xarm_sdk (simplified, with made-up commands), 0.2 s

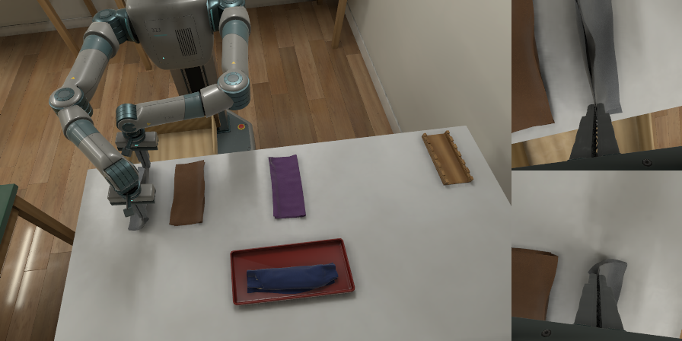R 781 -151 940, 0 -14 -99, -2 -99 14, 3. L 580 -151 941, 0 -14 -99, -3 -99 14, 3. Base. Camera 1259 242 1934, -51 1 -86, 11 99 -6
right.set_servo_cartesian([780.9, -151.5, 939.7, 172.0, -0.1, -1.2])
right.set_gripper_position(17)
left.set_servo_cartesian([580.4, -151.3, 940.6, 172.0, -0.3, -1.6])
left.set_gripper_position(20)
base.move(0.0, 0.0, 0.0)

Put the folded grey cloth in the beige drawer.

right.set_servo_cartesian([780.1, -160.4, 965.9, 174.1, 0.3, -1.2])
right.set_gripper_position(24)
left.set_servo_cartesian([579.1, -160.5, 966.7, 174.1, -0.5, -1.6])
left.set_gripper_position(0)
base.move(-0.1, 0.0, 0.0)
